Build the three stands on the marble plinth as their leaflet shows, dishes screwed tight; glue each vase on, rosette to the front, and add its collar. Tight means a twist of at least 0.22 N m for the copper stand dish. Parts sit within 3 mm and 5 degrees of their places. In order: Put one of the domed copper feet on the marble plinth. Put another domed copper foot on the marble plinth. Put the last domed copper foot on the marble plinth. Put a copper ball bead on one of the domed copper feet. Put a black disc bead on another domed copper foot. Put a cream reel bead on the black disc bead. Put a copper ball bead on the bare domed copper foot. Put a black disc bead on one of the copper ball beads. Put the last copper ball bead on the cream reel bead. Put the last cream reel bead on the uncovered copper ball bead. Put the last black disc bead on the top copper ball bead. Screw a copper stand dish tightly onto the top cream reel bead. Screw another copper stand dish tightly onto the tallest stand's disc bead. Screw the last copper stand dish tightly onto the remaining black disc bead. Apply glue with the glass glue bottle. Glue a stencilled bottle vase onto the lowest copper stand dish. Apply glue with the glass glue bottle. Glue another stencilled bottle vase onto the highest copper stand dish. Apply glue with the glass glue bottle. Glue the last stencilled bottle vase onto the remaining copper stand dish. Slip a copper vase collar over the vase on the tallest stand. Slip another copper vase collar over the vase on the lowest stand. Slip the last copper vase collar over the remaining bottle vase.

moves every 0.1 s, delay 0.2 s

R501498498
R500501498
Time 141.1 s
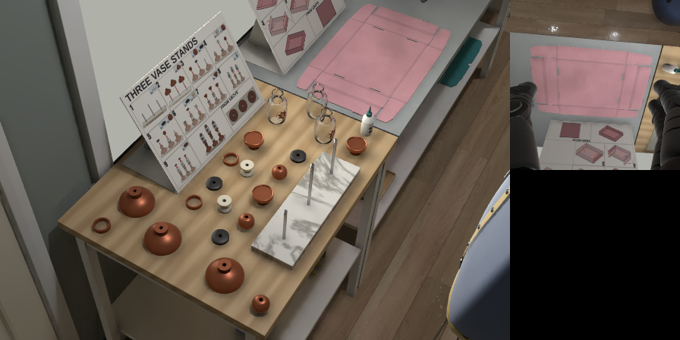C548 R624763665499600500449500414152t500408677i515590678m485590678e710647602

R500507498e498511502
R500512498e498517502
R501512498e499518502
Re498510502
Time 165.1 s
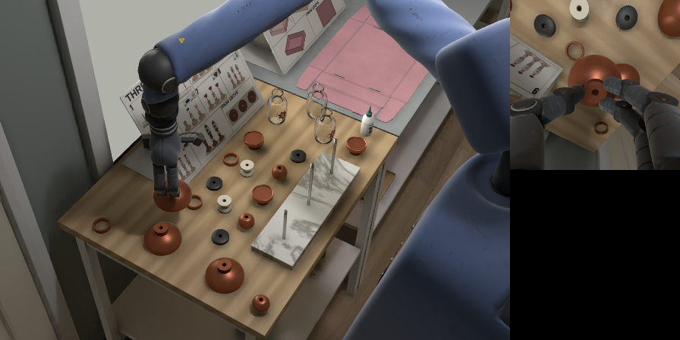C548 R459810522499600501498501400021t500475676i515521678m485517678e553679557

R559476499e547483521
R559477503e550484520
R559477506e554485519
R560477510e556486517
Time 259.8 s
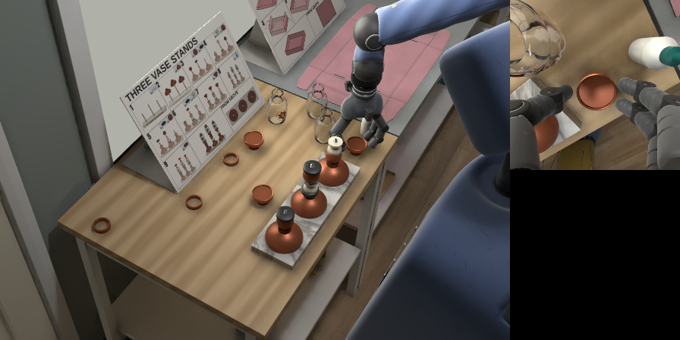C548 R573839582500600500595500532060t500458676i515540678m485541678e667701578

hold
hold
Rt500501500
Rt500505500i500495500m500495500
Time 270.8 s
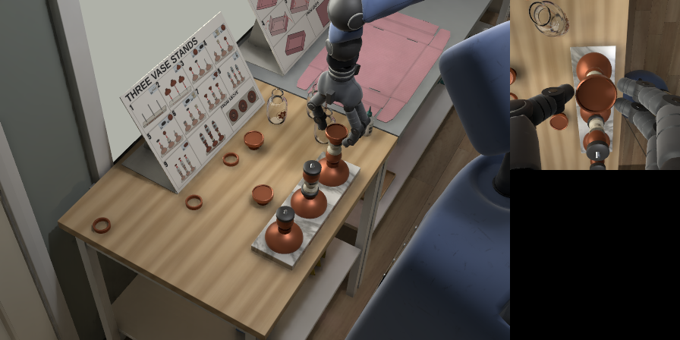C548 R554803558502600499585498447057t500460677i515539678m485539678e649677578

R500498498500450501500
R500498497500450500500e501496499
R499499497500450500500
R499499497500450500500e502496499
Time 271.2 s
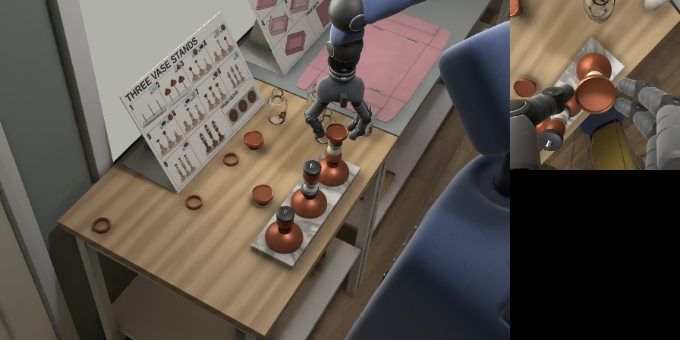C548 R554803558501600501597498526057t500460677i515539678m485539678e649675577

R501499498499451500500
R501498498499451500500e504496498
R500498498500450500500
R500498497500450500500
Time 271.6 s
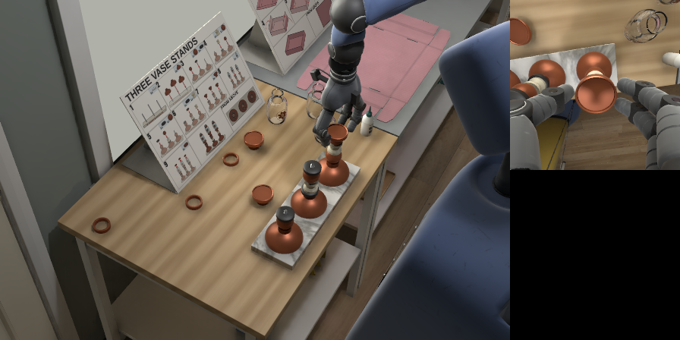C548 R554803557501600502563498578057t500460677i515539678m485539678e649673577

R501498497500450500500e506499499
R501499498499461500500
R500499499500480500500
R500499499
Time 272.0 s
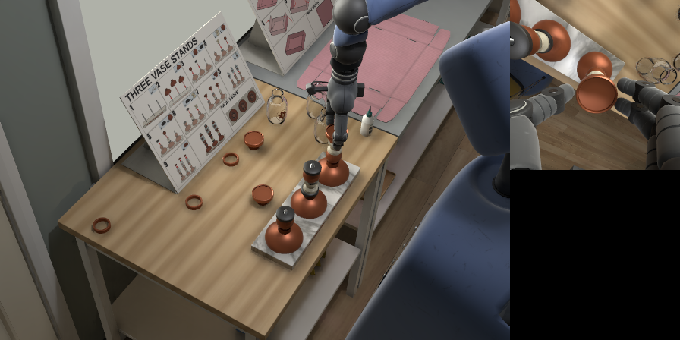C548 R554803557499600502491498600057t500460677i515539678m485539678e650671576

hold
hold
R500497499499499500500t500506500i500495500m500495500
R501496499498498499500
R501496499498500499500t500506500m500495500
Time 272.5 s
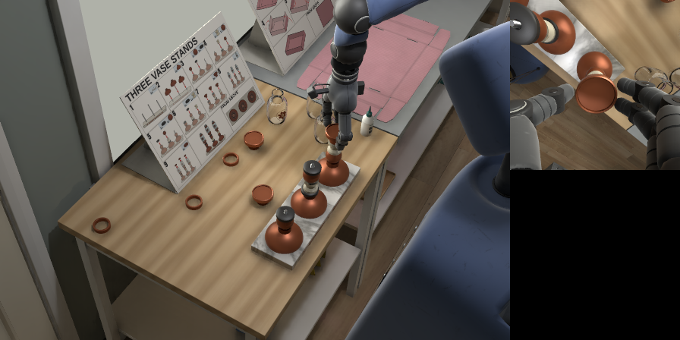C548 R554803557499600502486498599057t500460677i515539678m485539678e650671576

R500498499499505500500t500500499i500501500m500495500
R500499499500522500500t500504499i500498500m500498500e502502500
R500498499501539500500t500509498i500495499m500496499
R499498498501548500500t500512497i500492498m500494498
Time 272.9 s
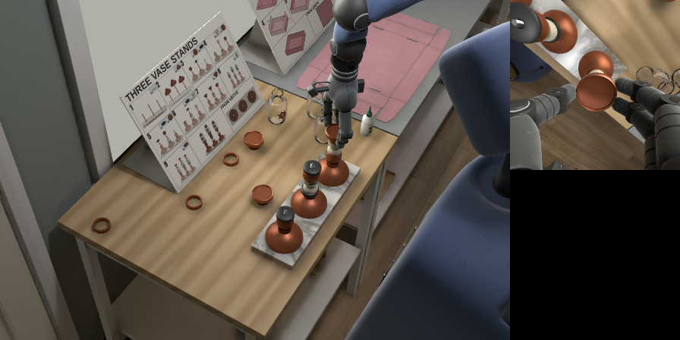C548 R554803557500600499491501600050t500463677i515536678m485535678e651671576

R499499499500550500500e504509502
R499498500500550499500i500492499m500493499
R499498500500550499500i500493499e502505501
R499498500501550500500
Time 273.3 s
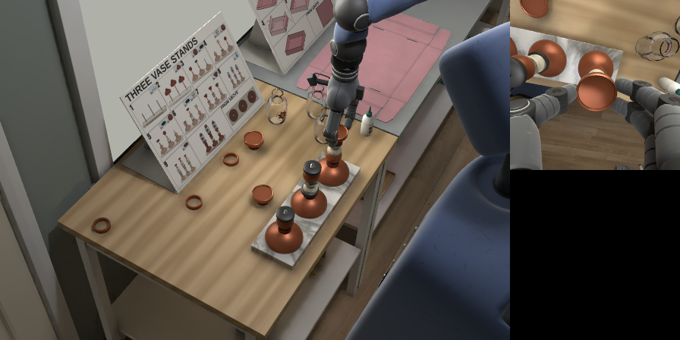C548 R554803557500600499556501583047t500465676i515535678m485534678e651674577

R500498500501550500500
R500498500501550500500e504506501
R500498500501550499500
R501498500501550499500e502504501
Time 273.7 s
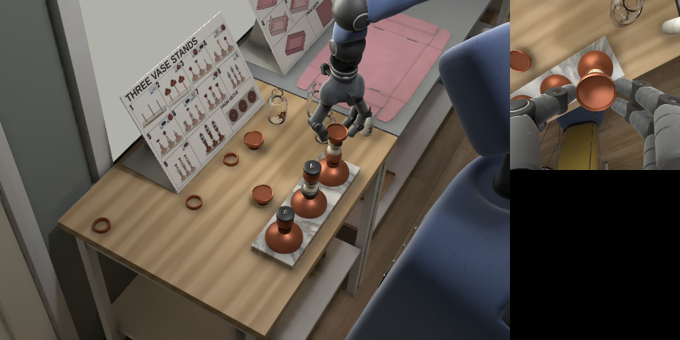C548 R554803557500600499594501533047t500465676i515535678m485533678e652676577

R501498500500550500500
R501498500500550500500
R502499500501550499500e505506502
R502499500501550499500
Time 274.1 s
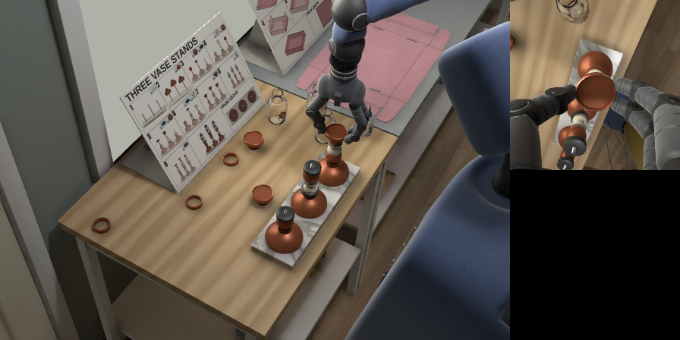C548 R554803558499600499589500454047t500464676i515535678m485533678e653678577

R502498499501550499500e504504501
R502499499500550500500
R503499499500549500500e506506500
R503498499500550499500
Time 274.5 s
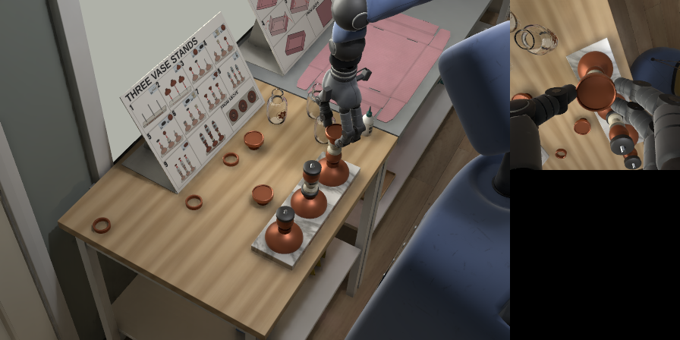C548 R554803558500600500536500407047t500465676i515535678m485533678e653680578

R502498498500550499500e503506501
R502499498500550499500
R502499497500550499500e504505501
R502498497500550499500
